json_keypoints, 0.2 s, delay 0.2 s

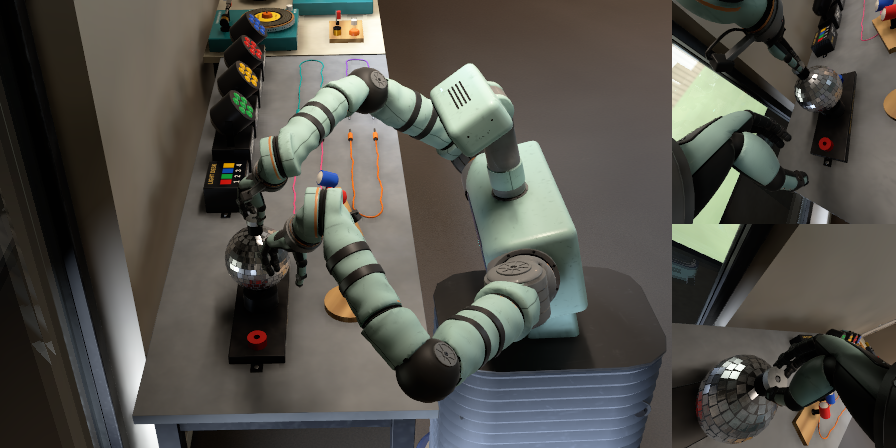R 579 -12 238, -2 -1 -100, 57 -82 0, 22, tips 12 22 104, 21 57 105, 4 56 105. L 510 187 253, 0 0 -100, -78 62 0, 44, tips 13 -11 104, 20 -67 106, 5 -68 105. Base. Camera 428 1316 1149, 0 -82 -57, -100 2 -1
{"right": {"points": [581.0, -11.4, 358.0, 566.8, 4.8, 238.1, 591.0, -29.7, 238.0], "thumb": [11.7, 21.7, 104.2], "index": [21.4, 56.6, 105.4], "middle": [4.3, 56.3, 104.6]}, "left": {"points": [509.8, 187.0, 373.3, 485.2, 206.8, 253.1, 535.3, 166.9, 253.4], "thumb": [12.7, -10.8, 104.5], "index": [20.4, -67.2, 105.6], "middle": [5.5, -67.8, 105.4]}, "base": [0.0, 0.0, 0.000]}

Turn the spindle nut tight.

{"right": {"points": [583.2, -11.6, 357.4, 561.4, 2.5, 237.8, 598.8, -27.3, 237.1], "thumb": [11.5, 18.2, 104.4], "index": [22.0, 59.7, 105.6], "middle": [6.3, 59.5, 105.0]}, "left": {"points": [510.2, 187.2, 373.1, 485.5, 207.0, 253.0, 535.8, 167.1, 253.3], "thumb": [12.6, -10.9, 104.5], "index": [20.4, -67.3, 105.6], "middle": [5.4, -68.1, 105.3]}, "base": [0.0, 0.1, 0.000]}
